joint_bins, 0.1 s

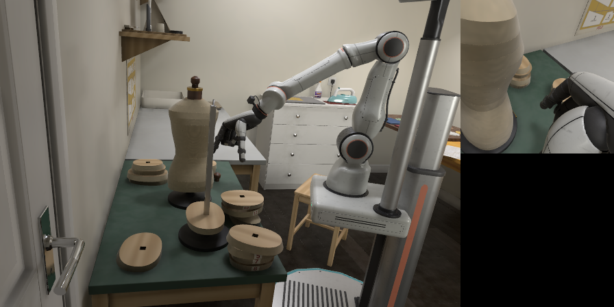R joints -2 -14 139 -16 20 46, 530 46 182, 14 35 -92, 84 -53 -8, 97, tips 21 -15 175, 21 146 177, 9 61 105, -14 57 94, -30 56 84. Torso joints 445. Base. Camera 289 1287 608, 17 -93 -32, -98 -21 8

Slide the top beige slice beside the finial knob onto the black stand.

133 138 122 110 126 151 183 128 128 128 128 128 128 128 128 128 128 128 128 128 128 128 128 128 128 128
